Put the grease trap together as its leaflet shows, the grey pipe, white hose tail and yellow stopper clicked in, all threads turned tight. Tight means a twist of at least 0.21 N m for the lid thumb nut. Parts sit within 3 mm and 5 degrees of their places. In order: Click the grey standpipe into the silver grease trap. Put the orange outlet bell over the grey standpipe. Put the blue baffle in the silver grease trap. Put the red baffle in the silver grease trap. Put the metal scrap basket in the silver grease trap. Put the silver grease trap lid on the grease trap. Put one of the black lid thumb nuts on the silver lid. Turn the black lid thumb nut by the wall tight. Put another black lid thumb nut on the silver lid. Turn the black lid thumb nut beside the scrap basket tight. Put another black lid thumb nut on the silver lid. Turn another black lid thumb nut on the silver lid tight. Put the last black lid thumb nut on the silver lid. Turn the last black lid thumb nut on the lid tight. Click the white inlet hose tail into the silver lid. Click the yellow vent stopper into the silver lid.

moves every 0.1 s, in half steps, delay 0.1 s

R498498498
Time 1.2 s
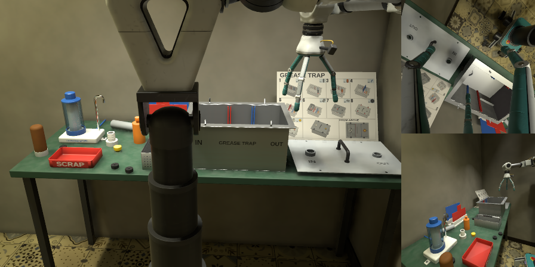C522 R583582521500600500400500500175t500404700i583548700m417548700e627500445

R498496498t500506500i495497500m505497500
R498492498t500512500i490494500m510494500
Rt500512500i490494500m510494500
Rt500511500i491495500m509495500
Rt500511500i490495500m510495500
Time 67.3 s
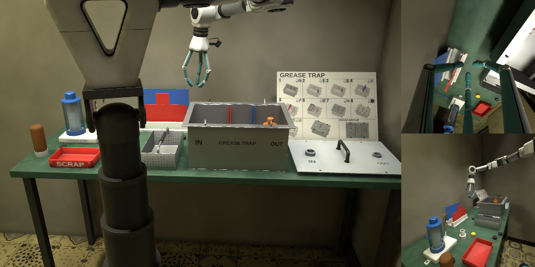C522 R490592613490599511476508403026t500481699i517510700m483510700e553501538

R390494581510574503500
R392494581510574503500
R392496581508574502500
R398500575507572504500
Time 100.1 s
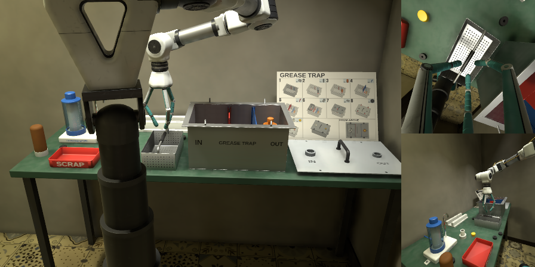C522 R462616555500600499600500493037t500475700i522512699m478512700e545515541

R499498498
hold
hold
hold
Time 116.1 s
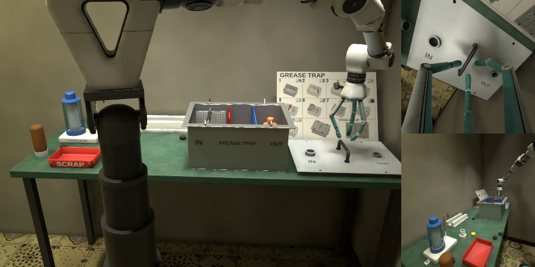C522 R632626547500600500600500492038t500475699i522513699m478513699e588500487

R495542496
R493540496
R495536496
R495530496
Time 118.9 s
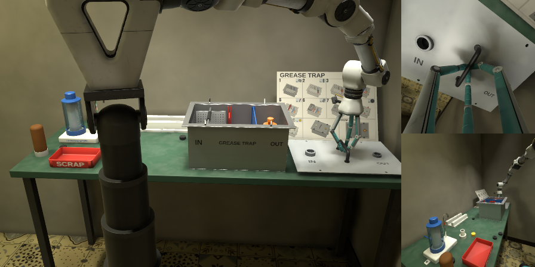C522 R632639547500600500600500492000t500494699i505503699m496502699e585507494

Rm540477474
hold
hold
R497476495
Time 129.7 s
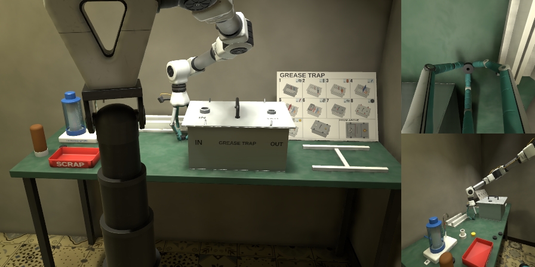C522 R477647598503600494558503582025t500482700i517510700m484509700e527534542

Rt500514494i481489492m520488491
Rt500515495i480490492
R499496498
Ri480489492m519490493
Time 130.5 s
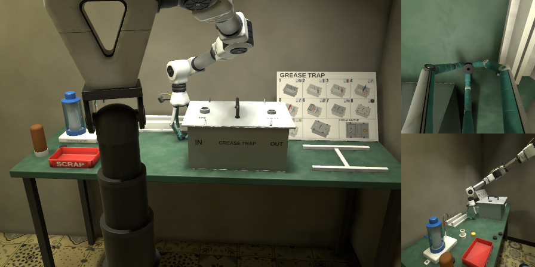C522 R477647598503600494558503582022t500483698i516510699m485508699e527534542

R499478498
R499456498
R499426498
R499406498
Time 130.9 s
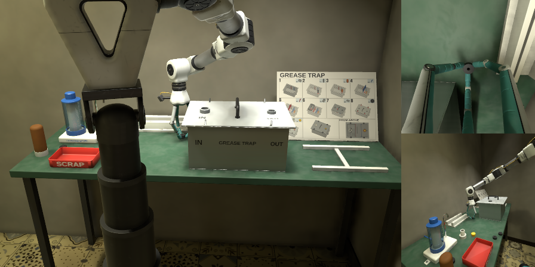C522 R477644598504600494558503582022t500483698i516510699m485508699e529533542

R499384498
R499368498
R499358498i480487492m520491493
R502356494498498499500
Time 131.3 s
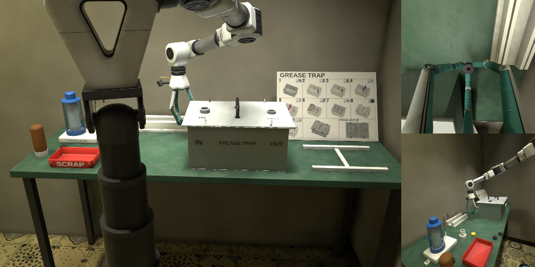C522 R477627598503600495558503582022t500483698i516510699m485508699e535524543

R507358490
R516362482498496499500
R534370468500492500500i479490491m519491493
R552382450500488500500
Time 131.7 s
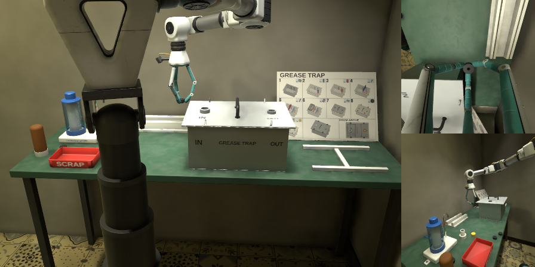C522 R478602597503600495557503582022t500483698i517508699m486509699e542514543

R571404433498486499500
R586428423498482499500
R597456413498480499500
R603476409498478499500
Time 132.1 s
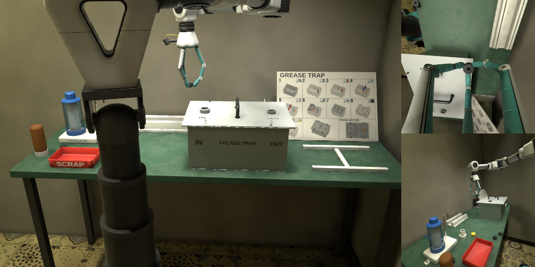C522 R489585587503600495550502587022t500483698i517509699m485509699e556506535

R604488405500478500500
R604494407500478500500
R604496407500478500500
R604498407498478499500
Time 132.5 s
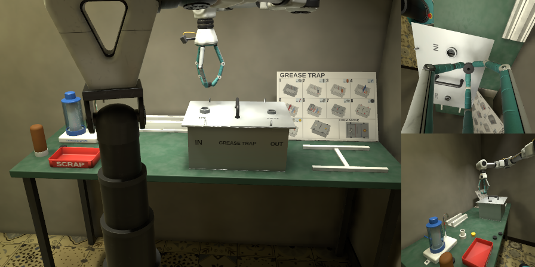C522 R507582571504600497538502593022t500483698i517509699m485509699e573502518

R604498405498478499500
R604496405498478499500
R604496405499478502500
R604496405499478502500t500512497i478490492e546462353
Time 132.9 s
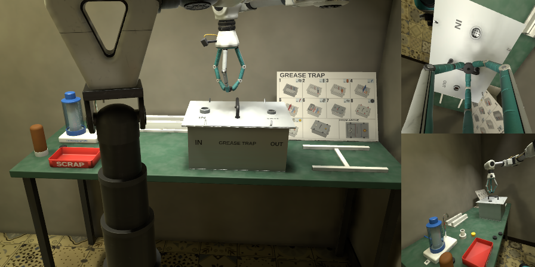C522 R528582553504600497523502597022t500483698i517509699m485509699e587495490

R604498405500478500500
R604498407500478500500
R604502407498480499500
R601508410498480499500
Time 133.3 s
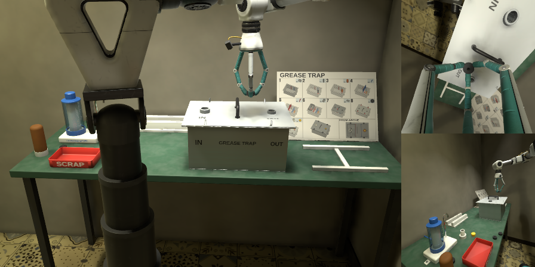C522 R544582539504600498512501599022t500483698i516510699m485508699e591490470

R582528424498484499500
R560548442500486500500i480487492m520492493
R535558466e498494470
R517554484e500508492
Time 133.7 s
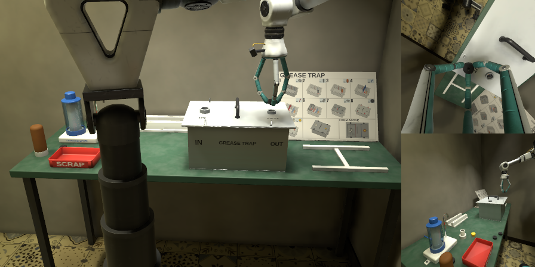C522 R559586525504600498501502600022t500483698i516510699m485509699e591483451

R503534497e503506505
Ri478491491m517489493e500506506
Rt501510497i480493493m514490495
Rt501508498i484495495m510492496
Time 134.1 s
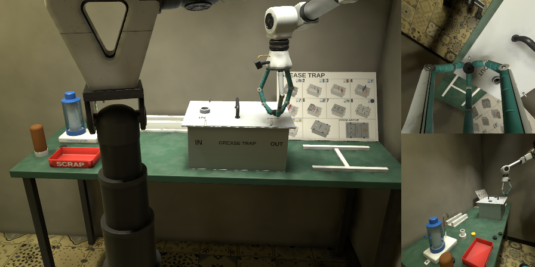C522 R561594523504600498500502600022t500483699i517508699m487510699e591484450

Rt501508498m511492496
Rt501508498
Ri485492494m513493495
R498498501
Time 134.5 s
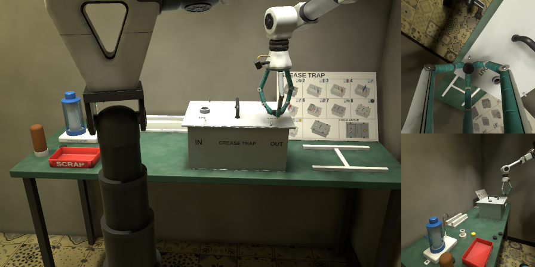C522 R561594523504600498500502600023t500482699i515510698m485508699e591484450

hold
R498498501t501510497m515493495
hold
Ri485491494m516493494
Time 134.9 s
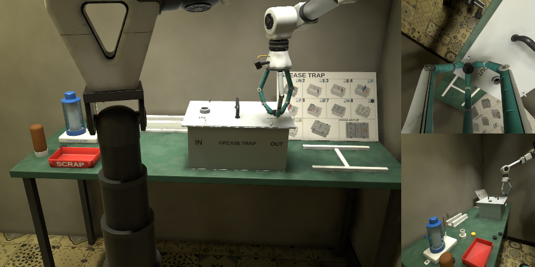C522 R561594524504600498500502600023t500482699i515510698m485509699e591484451

Rt501511496i484491494m516492494
Rm516491494
R491500495i483492494
R478506490501500498500
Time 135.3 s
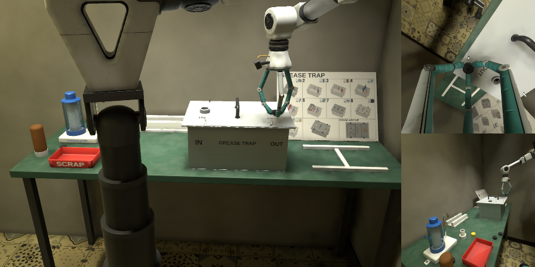C522 R561594524504600498500502600022t500483698i516509698m485509699e591484451

R471512485499500496500
R471518485
R480520490
R489522495
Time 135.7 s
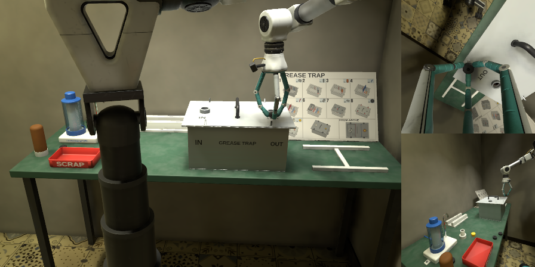C522 R558596522506600498500502600022t500483698i516509698m485509699e591484453

R495518496
hold
hold
hold
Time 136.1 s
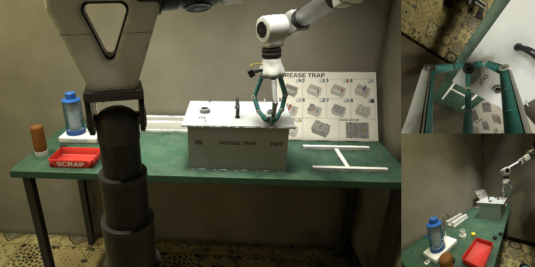C522 R556599521506600497500503600022t500483698i516509698m485509699e591485455

R498504499
R498508499t500508498i487494496m512492496
R498508499t500503500i496498499m504497499
R496504499t500499500i501500500m500501500
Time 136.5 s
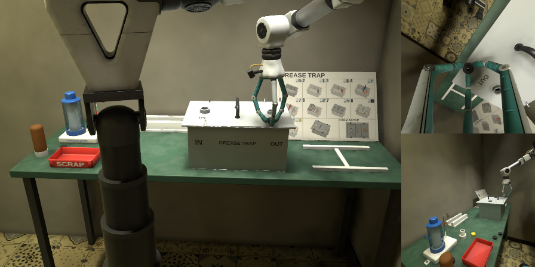C522 R556600521506600498500502600023t500483698i516509698m485509699e591485455

Ri501501500m499501500
Rt500499500i501501500m499501500
Rt500498500i502501500m499501500
Rt500497500i502501500m498502500
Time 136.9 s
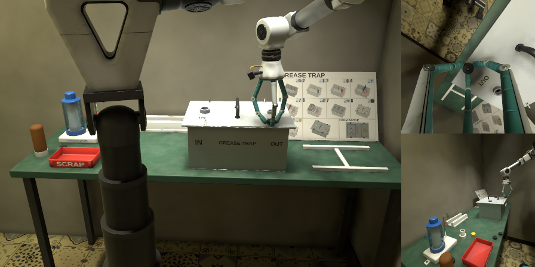C522 R556601521506600498500502600027t500481699i517510699m483510700e591485456

hold
Ri501501500m497502500
Rt500498500i502501500
Ri502501501
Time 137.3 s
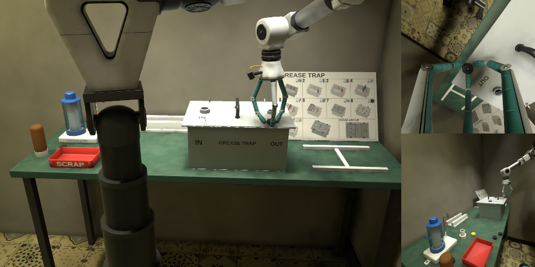C522 R556601521506600498500502600032t500478699i519511699m480512700e591485456

Rt500498501
hold
R501496498500498500500
R501494498501496502500
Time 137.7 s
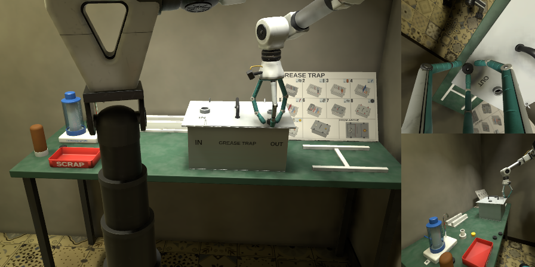C522 R556601521506600498500502600037t500475700i521512700m479513700e591485456

R501494498503494505500
R501496498504494507500
R501498498504494507500
R501498498502494507500
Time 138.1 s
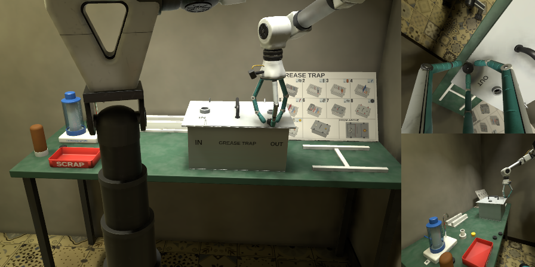C522 R557601521503600499497501600037t500475700i521512700m479513700e591484453

hold
R498498499
hold
hold
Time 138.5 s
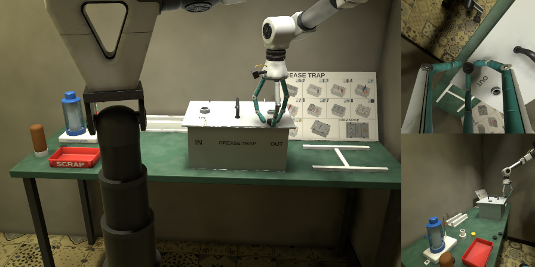C522 R557601522500600500494500600037t500475700i521512700m479513700e591484452

Rt500506500i495497500m505497500
Rt500511500i491495500m509494500
Rt500505498i494496498m506496498
Rt500510496i487492495m512492495
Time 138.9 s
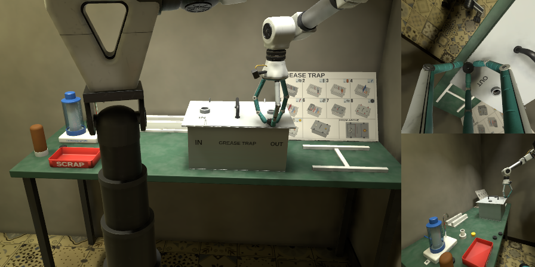C522 R557601521500600500494500600026t500481700i517510700m483510700e591484452

Rt500516494i480488492m519489492
Ri480488492
hold
Rt500512496i484489493m515492494
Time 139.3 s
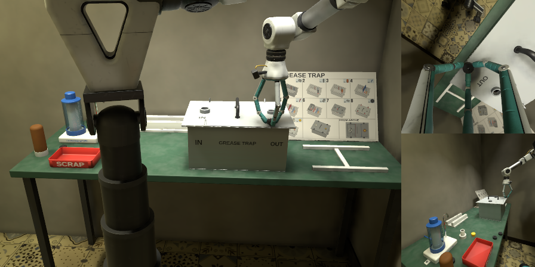C522 R557601522500600500494500600022t500482699i516510699m486508699e591484452

Rt500510497i487491495m512494496
hold
hold
hold
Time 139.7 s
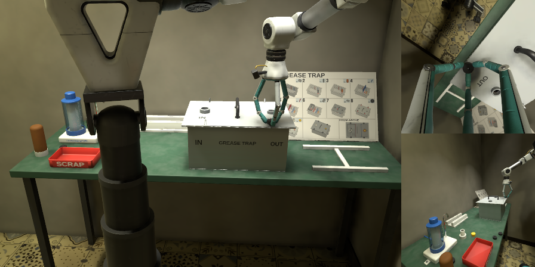C522 R557601522500600500494500600023t500482699i516510699m485509699e591484452

hold
R497496497
hold
hold
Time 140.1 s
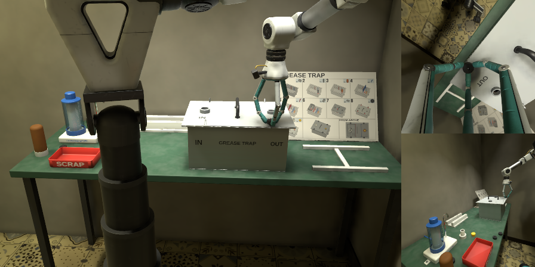C522 R557601521500600500494500600023t500482699i516510699m485509699e591484452

R496498499i487490495
R496498499500508500500
R496498499500546500500e502510492
R496498499500588500500
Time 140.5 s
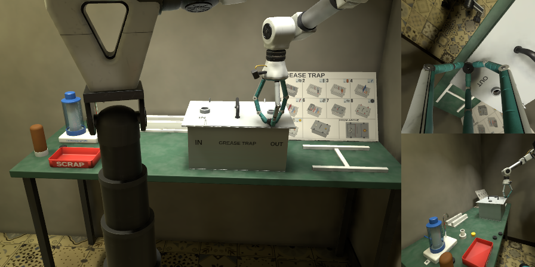C522 R557601521500600500495500600023t500482699i516510699m485509699e591484452

R496498499502622501500
R496498499500634500500m512491495e502504494
R496498499500636500500
R496498499500636500500t500511497i484492494m513490495e500512492
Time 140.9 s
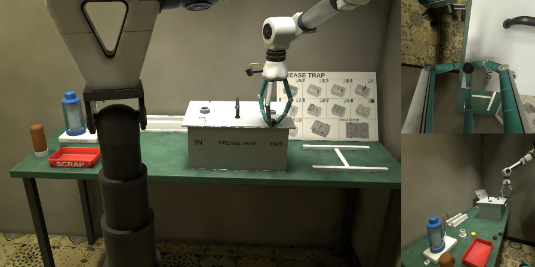C522 R557601521500600500553500585023t500482699i517508699m486510699e591485451

R496498499500636500500t500513496i481490493m515488494
R496498499502638501500t500515496i479489492m517487493
R496498499502638501500e500508494
R498498499500638500500
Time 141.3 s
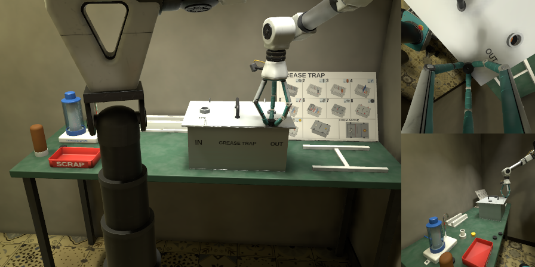C522 R557601521500600500600500509022t500483699i516508699m486509699e591487450

R498498499500638500500e500516494
R498498499500636500500
R498498499500636500500
R498498499500638500500e501508498
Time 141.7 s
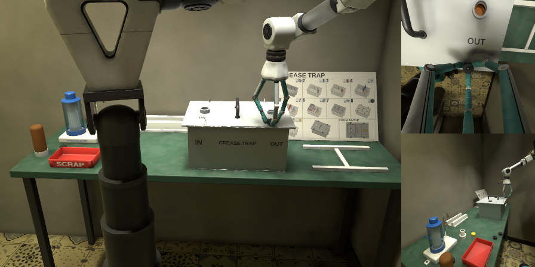C522 R556601521500600500581500442022t500483699i516508699m486509699e591488449

R498498499500638500500
R498498499500638500500i479490492m516487493e499514496
R498498499500636500500
R498498499500638500500e500514494
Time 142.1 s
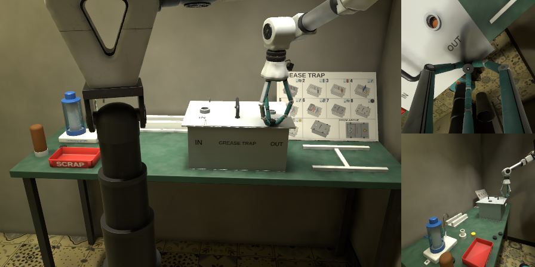C522 R556601521500600500513500401022t500482699i516508699m486509699e591489449

R498498499500638500500e499512496
R498498499500638500500e499512496
R499498498500636500500e499518496
R499498498500636500500
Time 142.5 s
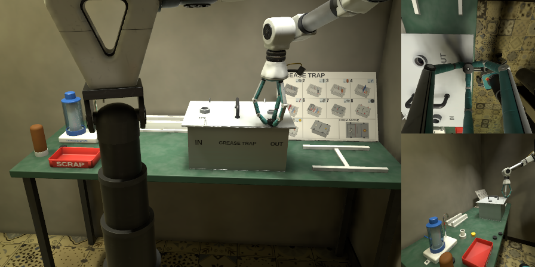C522 R556601521500600501437500423022t500483699i516509699m485509699e591491448

R499498498500636500500e500514494
R499498498500638500500
R498498499500638500500e500514492
R498498499500638500500
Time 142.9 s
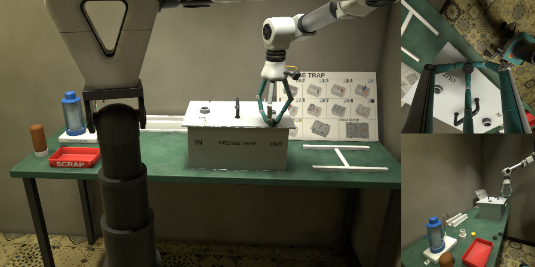C522 R557601521500600501400500493022t500483699i515509699m485509699e591493446

R499498498500638500500e498516491
R499498498499630502500t500511496i485492494m513490494
R496498499499592502500t500504499i495497499m505497499
R497498497500548500500t500499500i501500500m499500500
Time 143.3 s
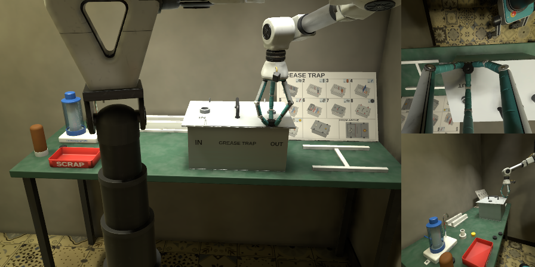C522 R557601521500600500426500568022t500483699i515509699m485509699e591496445

R496498499500516500500t500498500i501500500m499500500
R496498499500496500500t500498500i501501500m499500500
R498498499500456500500t500498500i502501500m499500500e500500500
R498498499500410500500t500498500i502502500m498501500
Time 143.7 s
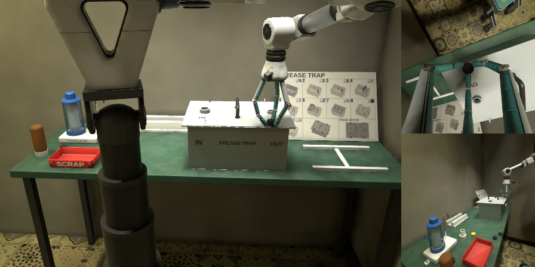C522 R556601521500600500440500580027t500480699i517510699m483510699e591496446

R498498499500378500500e501492502
R498498499500366500500
R498496499501362498500t500499500i501500500m499500500e501492504
R498498499501362498500i501500500m499500500
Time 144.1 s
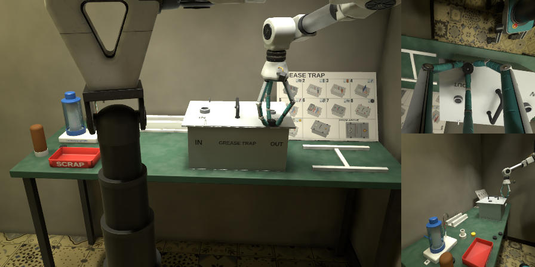C522 R557601521500600500406500533031t500478699i519511699m481511699e591495446

R496498499500360500500e501492504
R496498499500362500500t500499500
R498496499500362500500e500488506
R498496499500362500500e500488506
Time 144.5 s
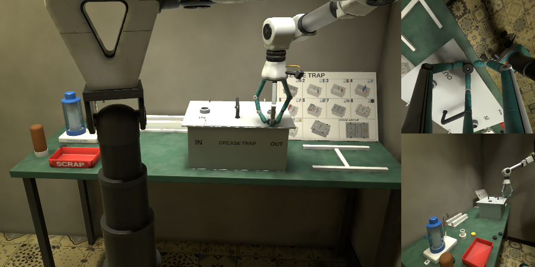C522 R556601521500600500412500453033t500477699i520511699m480511699e591493447

R498498499500362500500
R496498499500360500500e501490504
R498498499500362500500
R498496499500362500500e500496500
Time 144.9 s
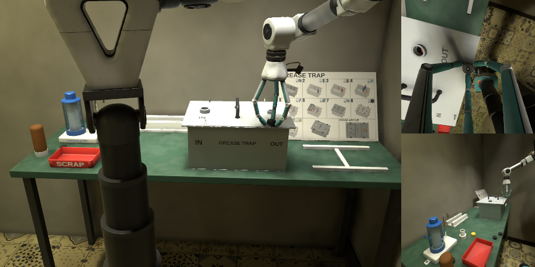C522 R557601521500600500474500403033t500477699i520511699m480511699e591490449

R498498499500362500500
R496498499500362500500
R498496499502362501500e499488502
R497498497500362500500
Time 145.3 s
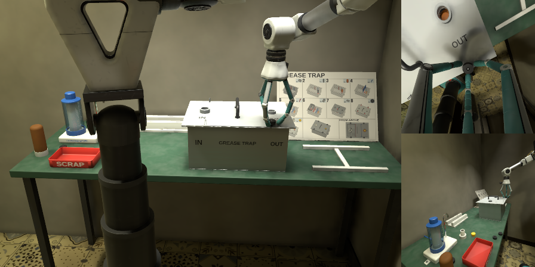C522 R557601521500600500554500416033t500477699i520511699m480511699e591489449

R498498499500360500500e502492501
R499498498500360500500
R498498499500362500500e500496500
R499498498500362500500
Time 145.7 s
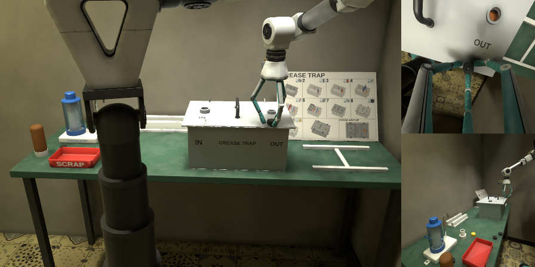C522 R557601521500600500600500493033t500477699i520511699m480511699e591486450

R496498499500362500500e500498500
R498496499500362500500
R496496499500362500500
R498498499500362500500e501490504
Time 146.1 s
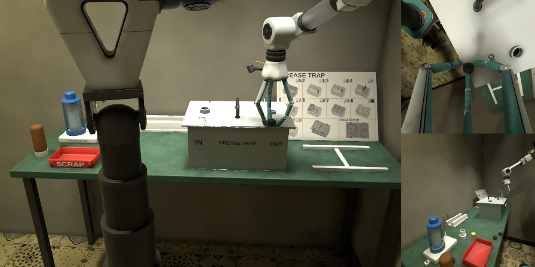C522 R557601521500600500580500560033t500477699i520511699m480511699e591486451

R498498499500360500500
R498498499500368500500t500502500i498499500m502499500e499498502
R498498499500406500500t500507500i496498500m504498500
R496498499t500509500m504498500
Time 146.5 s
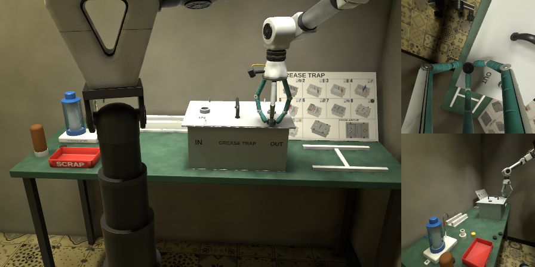C522 R557601521500600500510500599032t500477699i520511699m481511699e591484452

R496496499500484500500t500504500i496498500m504498500
Rt500498500i500499500m501500500
R498498499t500506498i493495497m508495497
R498498499t500513496i486491495m516491494
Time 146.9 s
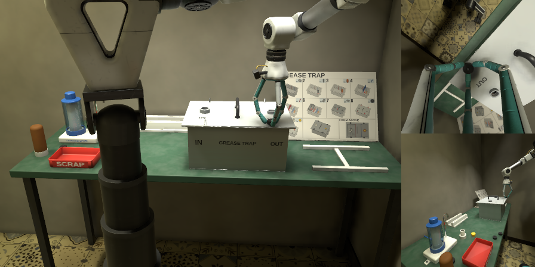C522 R556601521500600500489500599025t500481700i516510700m483510700e591484452

Ri486492495
R498498499500508500500i486492495
R498498499500546500500i486491494m516492494
R498498499500590500500t500512496i485491494e501504498
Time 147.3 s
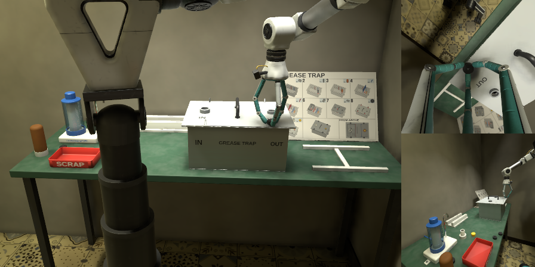C522 R557601521500600500490500599022t500483699i515509699m484509699e591484452

R496498499500622500500i484492494m515490494
R496496499500634500500i483492494e500512494
R496498499500638500500t500513496i482492494m515489494
R498496499500640500500m516489494e500510494
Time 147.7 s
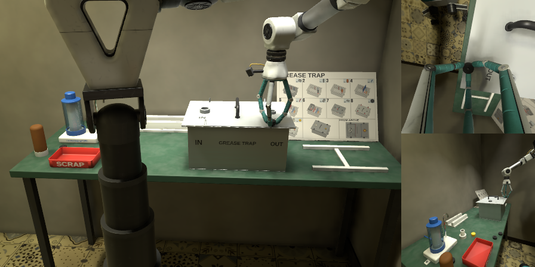C522 R557601521500600500548500587022t500483699i516508699m485510699e591485451

R498496499500640500500t500514495i481491493m517488493e500510494
R498498499500638500500
R498498499500638500500t500516495i479490492m519487492e500512494
R498496499500638500500
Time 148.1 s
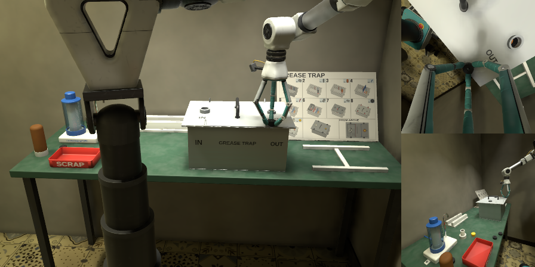C522 R556601521500600500597500523022t500483699i515508699m485509699e591486450

R498498499500640500500e500514494
R499498498500640500500
R499498498500638500500
R499498498500638500500e499508496
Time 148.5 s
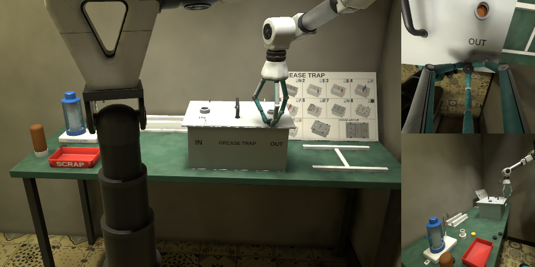C522 R556601522500600500583501444022t500483699i515509699m485509699e591488449

R499496498498638499500
R499496498500640500500e498518493
R499498498500638500500
R497498497500638500500e500514494
